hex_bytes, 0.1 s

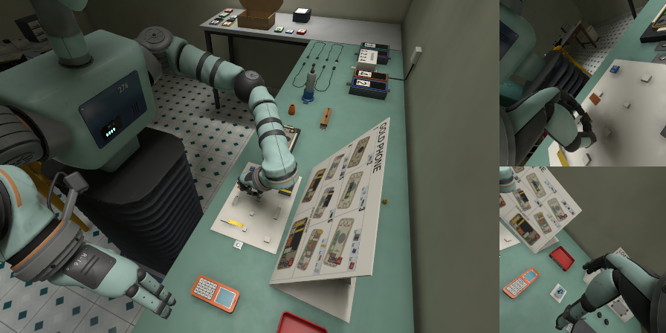R -165 361 99, 0 100 0, 93 0 -38, 81, tips 13 -10 103, 18 89 104, 3 90 105. L -11 596 433, 1 100 0, 85 0 -53, 8, tips 14 -24 91, 15 -52 92, 6 -37 53. Base. Camera 629, -2 74 68, 100 2 0

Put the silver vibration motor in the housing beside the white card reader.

8008008008008008000008008008008008008008008008008B97F37E68067F9660FFF800800800800800800800800800800800800
